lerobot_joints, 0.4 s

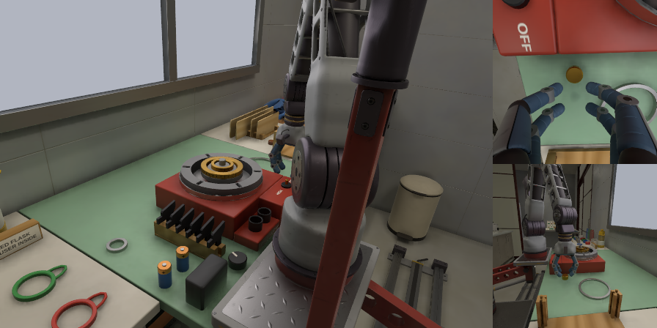R joints 57 18 135 0 26 -57, 504 -316 55, 0 0 -100, 100 -1 0, 34, tips 19 -25 146, 18 25 147, -18 25 147, -18 -25 146. Torso joints 356. Base. Camera 182 518 486, 44 -79 -43, -85 -52 6
{"j1.pos": 57.2, "j2.pos": 18.5, "j3.pos": 135.3, "j4.pos": -0.1, "j5.pos": 26.1, "j6.pos": -56.8, "grip.pos": 27, "thumb_x.pos": 18.7, "thumb_y.pos": -25.2, "thumb_z.pos": 146.2, "index_x.pos": 18.4, "index_y.pos": 24.6, "index_z.pos": 146.8, "middle_x.pos": -18.4, "middle_y.pos": 24.9, "middle_z.pos": 146.8, "ring_x.pos": -18.4, "ring_y.pos": -24.9, "ring_z.pos": 146.5, "t1.pos": 356.4, "forward.pos": 0.0, "left.pos": 0.0, "turn_left.pos": 0.0}

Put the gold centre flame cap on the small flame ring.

{"j1.pos": 54.7, "j2.pos": 20.8, "j3.pos": 139.3, "j4.pos": -0.3, "j5.pos": 19.8, "j6.pos": -54.7, "grip.pos": 27, "thumb_x.pos": 18.7, "thumb_y.pos": -25.1, "thumb_z.pos": 146.1, "index_x.pos": 18.4, "index_y.pos": 25.0, "index_z.pos": 146.9, "middle_x.pos": -18.4, "middle_y.pos": 25.3, "middle_z.pos": 146.9, "ring_x.pos": -18.4, "ring_y.pos": -24.5, "ring_z.pos": 146.6, "t1.pos": 356.4, "forward.pos": 0.0, "left.pos": 0.0, "turn_left.pos": 0.0}
